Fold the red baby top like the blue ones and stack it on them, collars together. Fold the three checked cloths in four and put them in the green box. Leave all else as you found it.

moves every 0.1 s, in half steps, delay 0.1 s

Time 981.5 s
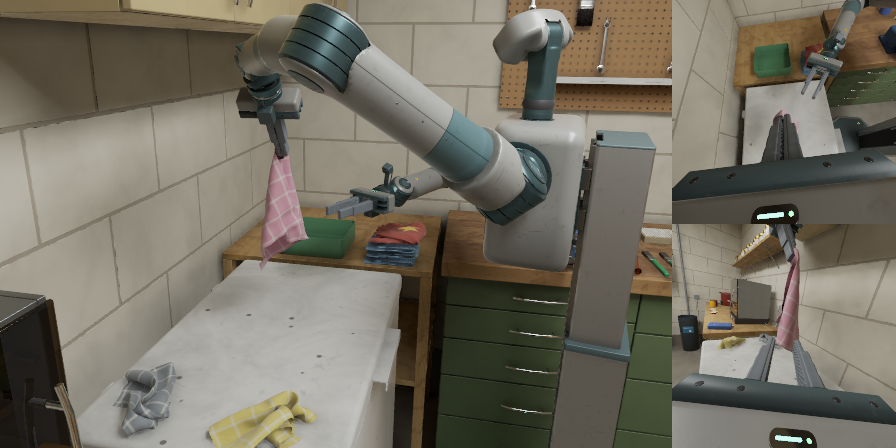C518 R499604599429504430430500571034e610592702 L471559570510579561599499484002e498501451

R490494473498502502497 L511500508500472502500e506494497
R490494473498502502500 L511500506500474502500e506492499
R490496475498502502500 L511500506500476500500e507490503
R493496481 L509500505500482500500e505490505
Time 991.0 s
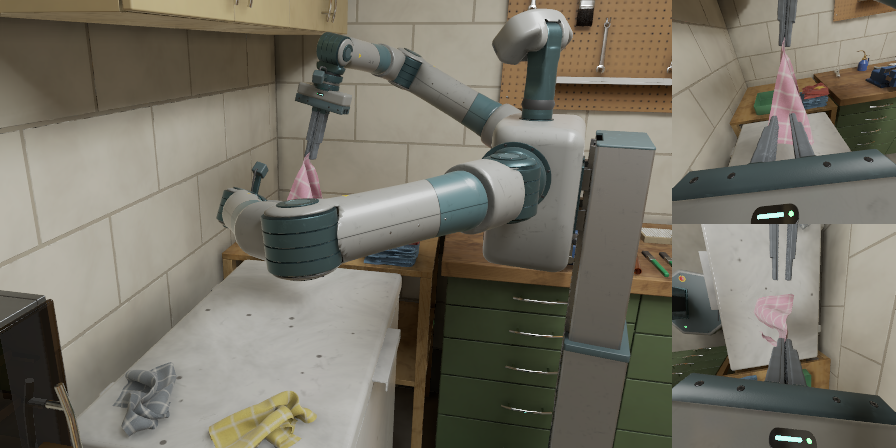C518 R484567598477597504411478541002e551515663 L471595568524529593597500475021e491562429

R497488505526502500500 L501512492510504498500
R497492505522502501500 L500514488510504496504
R497494505516502501500 L497518482512502496500
R497494505514502502500 L496520474512502496500
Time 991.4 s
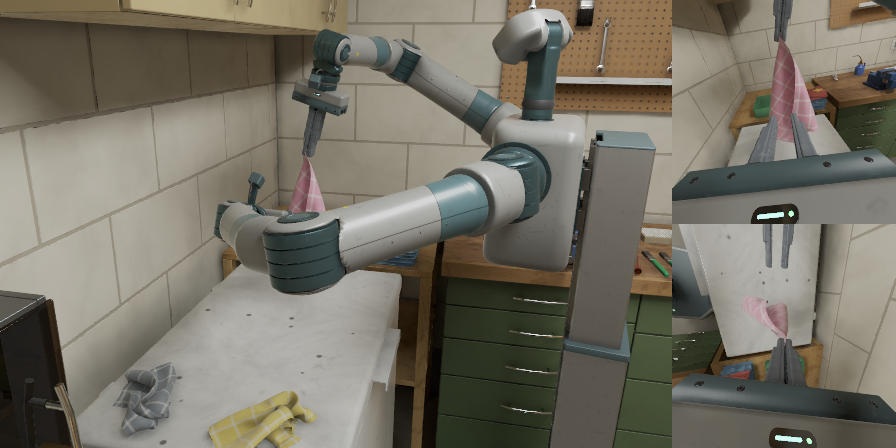C518 R483566598478595520412472538002e548509655 L471597566527524593596500473025e492567428

R499494504512502500500 L494524464512502498500e514528486
R498494502512502500500 L491524455512502498503
R498496502512502500500 L490528449512502496500
R498496502512502500500 L487530445512502496500
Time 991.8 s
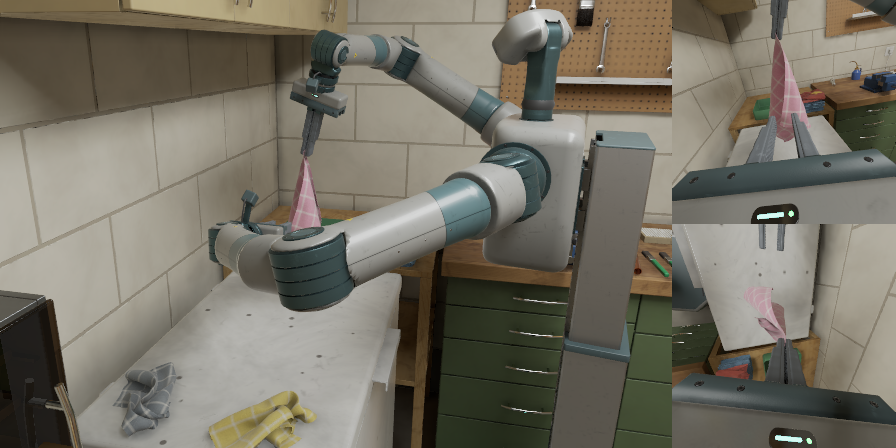C518 R482565599478594527412469537002e547507650 L469601559528517595596500472028e494572426

R499496504512500500500 L487530443510502496500
R499496504510500500500 L487528445510502498500
R501496504508500501500 L491522455
R502498502506502501500 L494516464506502499500
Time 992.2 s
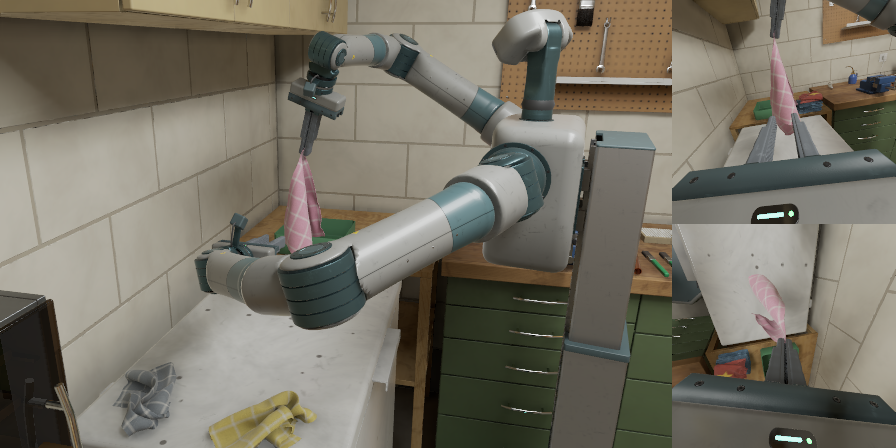C518 R481565599478592533412466535002e546506647 L466607550529511595596500471028e498576422

L499508480
L501504492
hold
hold
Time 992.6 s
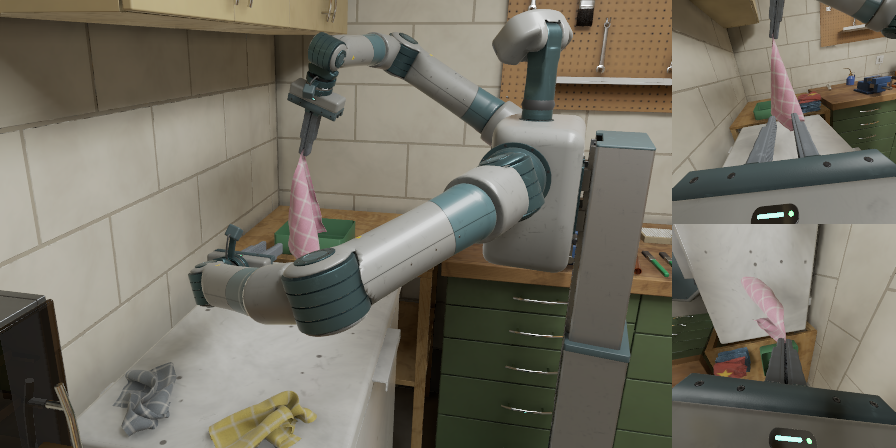C518 R481565599478591536413465535002e545505645 L465609546530509595595500470028e500578421

hold
hold
hold
hold
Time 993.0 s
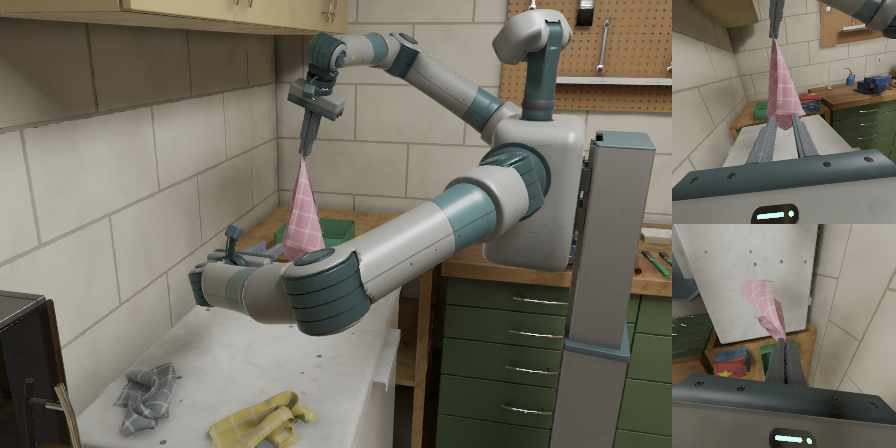C518 R481565599478591536413466535002e545505645 L465609546530509595595500470028e500578421

L503498504
hold
hold
hold
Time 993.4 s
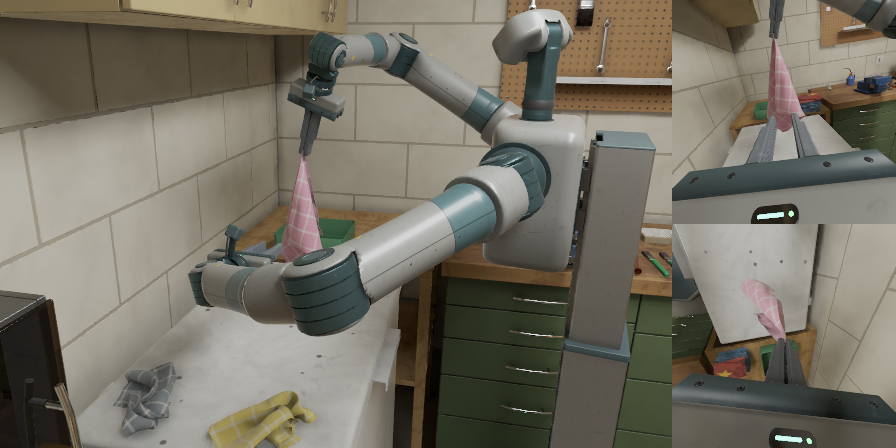C518 R481565599478591536413466535002e545505645 L465609546530509595595500470028e499578421

hold
hold
hold
hold
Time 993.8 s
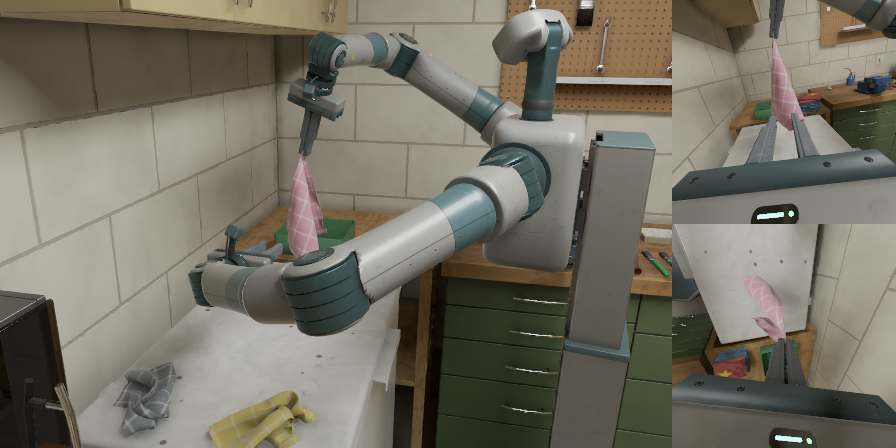C518 R481565599478591536413466535002e545505645 L465609546530509595595500470028e499578421

hold
hold
hold
hold
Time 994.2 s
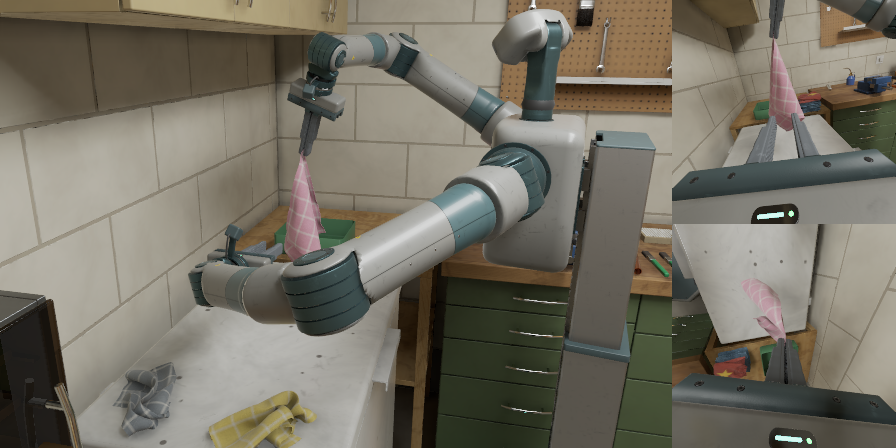C518 R481565599478591536413466535002e545505645 L465609546530509595595500470028e499578421

hold
hold
hold
hold
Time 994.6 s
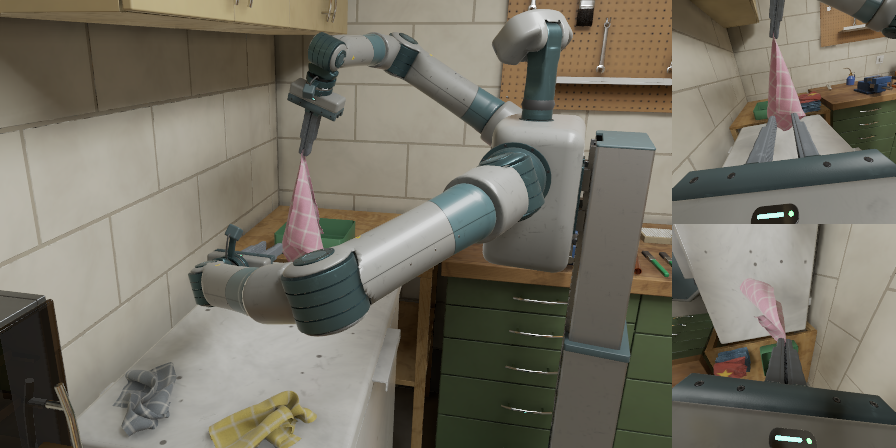C518 R481565599478591536413466535002e545505645 L465609546530509595595500470028e499578421

hold
hold
hold
hold
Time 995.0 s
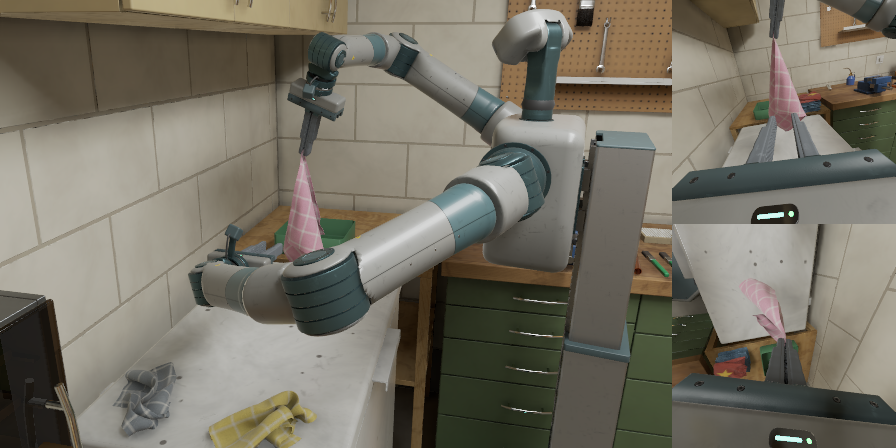C518 R481565599478591536413466535002e545505645 L465609546530509595595500470028e499578421

hold
hold
hold
hold
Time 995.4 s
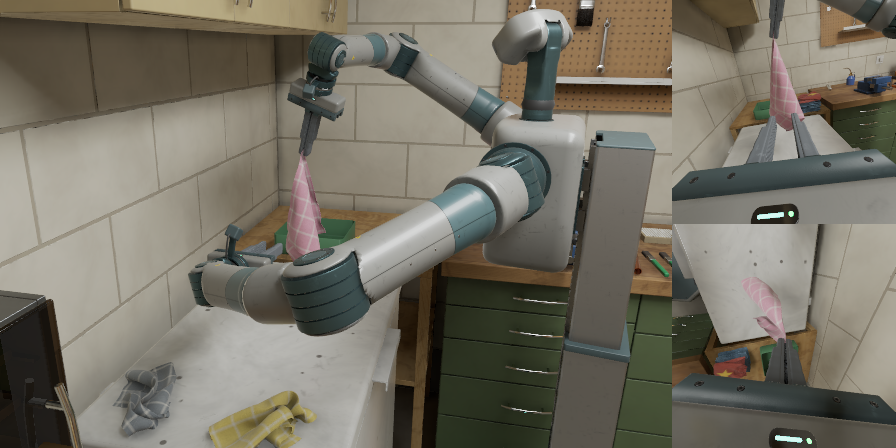C518 R481565599478591536413466535002e545505645 L465609546530509595595500470028e499578421

hold
hold
hold
hold
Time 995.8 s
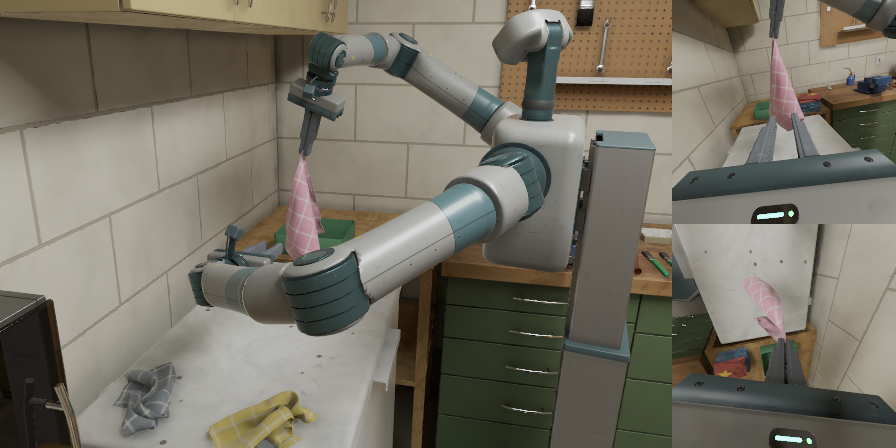C518 R481565599478591536413466535002e545505645 L465609546530509595595500470028e499578421

hold
hold
hold
hold
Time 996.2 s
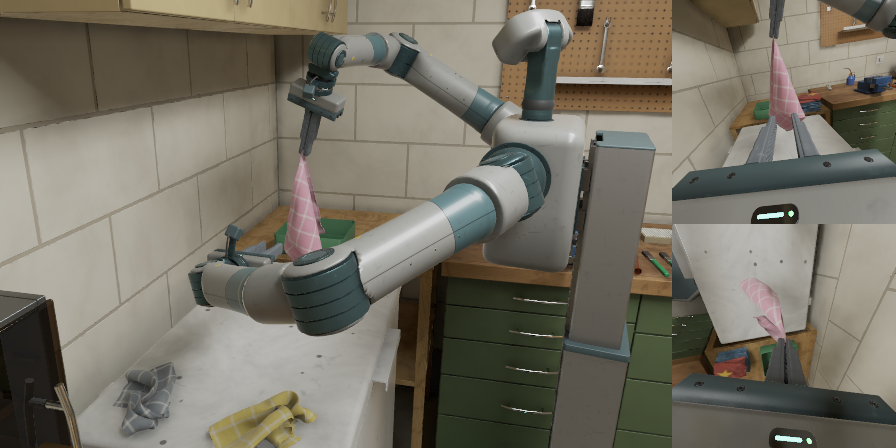C518 R481565599478591536413466535002e545505645 L465609546530509595595500470028e499578421

hold
hold
hold
hold
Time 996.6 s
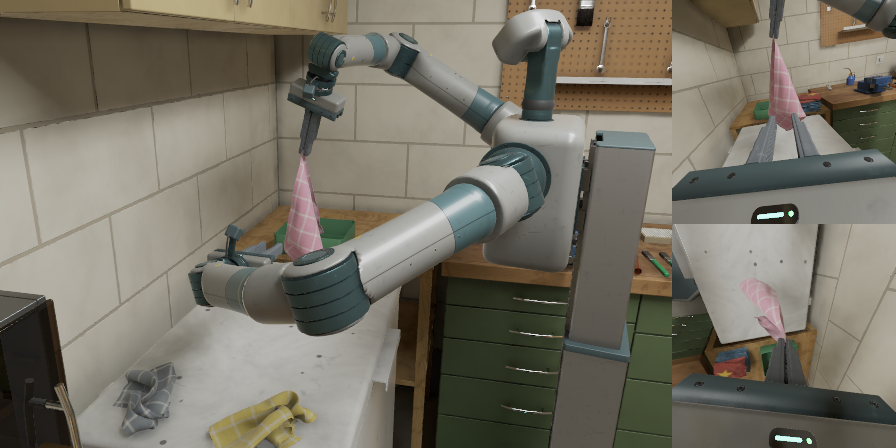C518 R481565599478591536413466535002e545505645 L465609546530509595595500470028e499578421

hold
hold
hold
hold
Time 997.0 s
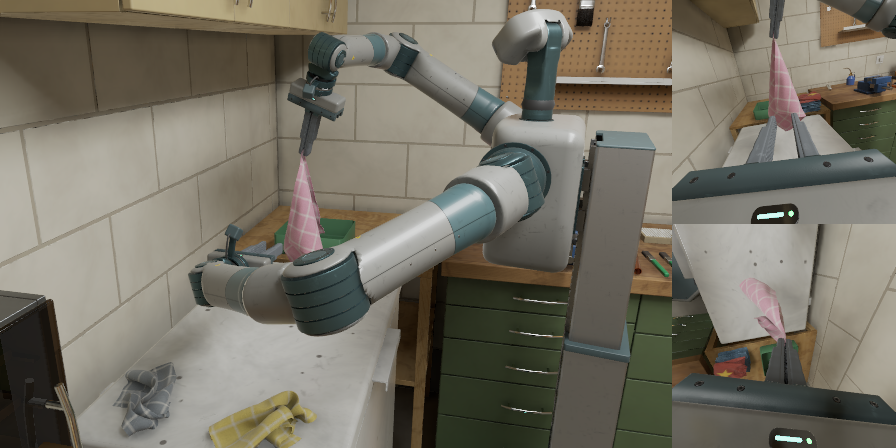C518 R481565599478591536413466535002e545505645 L465609546530509595595500470028e499578421

hold
hold
hold
hold
